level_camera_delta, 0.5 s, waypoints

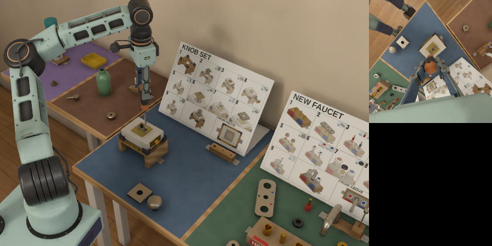R -126 867 1140, -2 100 -1, -40 0 92, 31. Base. Camera 1963, 1 66 75, 100 -1 0

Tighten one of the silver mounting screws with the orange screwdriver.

R500494501501462500469
